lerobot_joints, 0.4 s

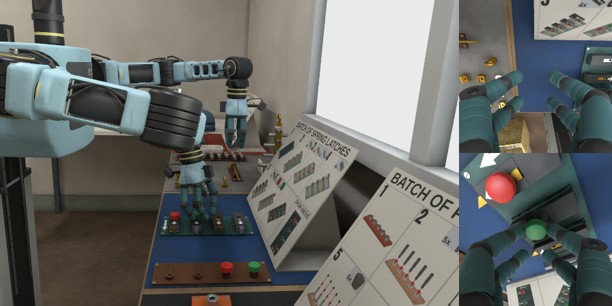R joints 82 17 -101 107 -114 87 -145, 405 -21 49, 21 -13 -97, 53 85 0, 22, tips 19 -18 131, 19 20 131, -19 17 131, -19 -17 131. L joints 93 45 -87 94 -88 95 -40, 506 197 189, 0 -1 -100, 0 -100 1, 30, tips 19 23 131, 19 -23 131, -19 -23 131, -19 23 131. Torso joints 663. Base. Camera 371 -888 419, 11 97 -24, 99 -10 4
{"right_j1.pos": 81.8, "right_j2.pos": 17.5, "right_j3.pos": -101.4, "right_j4.pos": 107.3, "right_j5.pos": -114.0, "right_j6.pos": 87.2, "right_j7.pos": -145.1, "right_grip.pos": 19, "right_thumb_x.pos": 18.6, "right_thumb_y.pos": -18.2, "right_thumb_z.pos": 131.5, "right_index_x.pos": 18.6, "right_index_y.pos": 19.6, "right_index_z.pos": 131.4, "right_middle_x.pos": -18.6, "right_middle_y.pos": 16.9, "right_middle_z.pos": 130.9, "right_ring_x.pos": -18.6, "right_ring_y.pos": -16.6, "right_ring_z.pos": 131.1, "left_j1.pos": 92.9, "left_j2.pos": 44.7, "left_j3.pos": -86.6, "left_j4.pos": 94.0, "left_j5.pos": -87.6, "left_j6.pos": 94.8, "left_j7.pos": -40.4, "left_grip.pos": 27, "left_thumb_x.pos": 18.5, "left_thumb_y.pos": 23.0, "left_thumb_z.pos": 131.0, "left_index_x.pos": 18.6, "left_index_y.pos": -22.8, "left_index_z.pos": 130.9, "left_middle_x.pos": -18.6, "left_middle_y.pos": -23.1, "left_middle_z.pos": 131.1, "left_ring_x.pos": -18.6, "left_ring_y.pos": 22.9, "left_ring_z.pos": 130.9, "t1.pos": 663.4, "forward.pos": 0.0, "left.pos": 0.0, "turn_left.pos": 0.0}

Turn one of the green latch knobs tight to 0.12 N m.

{"right_j1.pos": 77.3, "right_j2.pos": 14.6, "right_j3.pos": -96.3, "right_j4.pos": 100.8, "right_j5.pos": -109.7, "right_j6.pos": 96.3, "right_j7.pos": -112.8, "right_grip.pos": 4, "right_thumb_x.pos": 18.6, "right_thumb_y.pos": -3.2, "right_thumb_z.pos": 125.3, "right_index_x.pos": 18.6, "right_index_y.pos": -4.1, "right_index_z.pos": 121.1, "right_middle_x.pos": -18.6, "right_middle_y.pos": -3.7, "right_middle_z.pos": 121.7, "right_ring_x.pos": -18.6, "right_ring_y.pos": 3.9, "right_ring_z.pos": 121.9, "left_j1.pos": 92.9, "left_j2.pos": 44.7, "left_j3.pos": -86.6, "left_j4.pos": 94.0, "left_j5.pos": -87.6, "left_j6.pos": 94.8, "left_j7.pos": -40.4, "left_grip.pos": 27, "left_thumb_x.pos": 18.5, "left_thumb_y.pos": 23.8, "left_thumb_z.pos": 131.3, "left_index_x.pos": 18.6, "left_index_y.pos": -22.9, "left_index_z.pos": 130.8, "left_middle_x.pos": -18.6, "left_middle_y.pos": -23.5, "left_middle_z.pos": 131.2, "left_ring_x.pos": -18.6, "left_ring_y.pos": 22.9, "left_ring_z.pos": 130.8, "t1.pos": 663.5, "forward.pos": -0.1, "left.pos": 0.0, "turn_left.pos": 0.0}
